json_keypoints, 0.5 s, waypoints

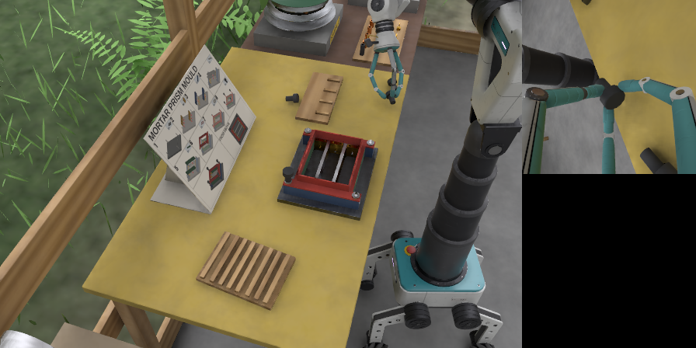R 196 -325 51, -11 69 -72, 10 -71 -70, 23, tips 0 -12 197, 18 10 199, -18 10 199. Base. Camera 536 1020 1166, 5 -67 -74, -100 -3 -4
{"arm": {"points": [208.3, -407.3, 137.0, 193.4, -309.7, 65.6, 197.7, -340.0, 35.9], "thumb": [0.0, -12.4, 197.2], "index": [18.3, 9.7, 199.0], "middle": [-17.6, 9.5, 199.1]}, "base": [0.0, 0.0, 0.000]}

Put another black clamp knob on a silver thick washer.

{"arm": {"points": [269.6, -365.1, 186.9, 270.9, -318.3, 75.6, 280.3, -343.6, 68.5], "thumb": [0.0, 0.7, 193.2], "index": [-7.7, -3.3, 189.0], "middle": [7.6, -3.5, 189.5]}}
